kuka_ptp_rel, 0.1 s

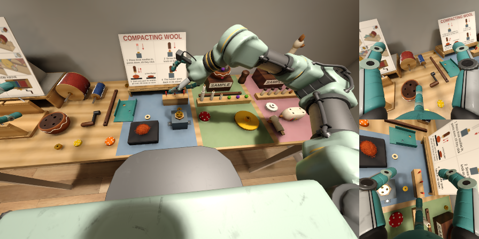R joints 82 41 -68 122 98 -77 134, 501 -38 187, 39 60 -70, 86 -52 3, 95, tips 0 -60 147, 46 27 147, -46 27 147. L joints 0 46 64 129 -124 99 -106, 384 479 271, 95 -24 -20, -16 -92 35, 142, tips 0 82 147, 71 -41 147, -71 -41 147. Torso joints 273. Base. Head -5 55. Camera 96 -5 498, 57 -5 -82, -9 -100 0

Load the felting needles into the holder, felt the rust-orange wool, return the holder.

R: PTP_REL {A1 2.79, A2 -3.34, A3 -2.92, A4 -5.88, A5 5.02, A6 -4.30, A7 -0.78}
R: GRIP(76.2)
R: SET_thumb({thumb_x 0.0, thumb_y 2.4, thumb_z -0.1})
R: SET_index({index_x -3.3, index_y -2.0, index_z -0.1})
R: SET_middle({middle_x 3.3, middle_y -2.0, middle_z -0.1})
